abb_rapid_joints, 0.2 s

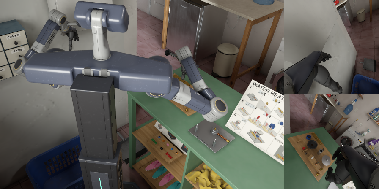R joints 83 64 -71 122 46 -96 48, 416 -361 242, 0 0 -100, 90 -44 0, 15, tips 17 25 106, 17 67 108, 7 43 74, -10 40 66, -21 39 59. L joints 56 75 -50 97 59 -97 24, 526 306 338, 0 0 -100, -100 0 0, 96, tips 15 12 123, 21 -106 124, 4 -106 125, -13 -107 122, -28 -102 104. Torso joints 656. Base. Camera -812 -241 1102, 77 8 -64, 12 -99 2
T_ROB_R: MoveAbsJ [82.9,64.4,-70.7,122.4,45.8,-96.0,48.2], vmax, fine, tool0;
T_ROB_R: g_MoveTo 15.2;
T_ROB_R: Set_thumb [17.0,24.9,106.4];
T_ROB_R: Set_index [17.2,66.9,107.7];
T_ROB_R: Set_middle [6.5,43.2,74.0];
T_ROB_R: Set_ring [-10.0,40.0,66.4];
T_ROB_R: Set_little [-21.3,39.0,59.4];
T_ROB_L: MoveAbsJ [55.7,75.3,-50.2,97.4,58.5,-97.3,23.7], vmax, fine, tool0;
T_ROB_L: g_MoveTo 96.0;
T_ROB_L: Set_thumb [15.1,12.1,123.1];
T_ROB_L: Set_index [21.1,-105.7,124.2];
T_ROB_L: Set_middle [4.0,-106.2,125.3];
T_ROB_L: Set_ring [-12.5,-106.9,121.5];
T_ROB_L: Set_little [-27.7,-101.5,103.7];
Set_torso [656.3];
Set_base [0.0,0.0,0.0];

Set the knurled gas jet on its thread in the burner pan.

T_ROB_R: MoveAbsJ [79.6,61.0,-75.4,122.7,33.8,-104.3,65.0], vmax, fine, tool0;
T_ROB_R: g_MoveTo 11.3;
T_ROB_R: Set_thumb [17.0,25.9,105.4];
T_ROB_R: Set_index [17.2,64.9,106.7];
T_ROB_R: Set_middle [5.5,43.2,74.0];
T_ROB_R: Set_ring [-10.0,40.0,65.4];
T_ROB_R: Set_little [-20.3,39.0,59.4];
T_ROB_L: Set_little [-28.1,-104.4,102.2];
Set_base [-0.1,0.1,0.0];
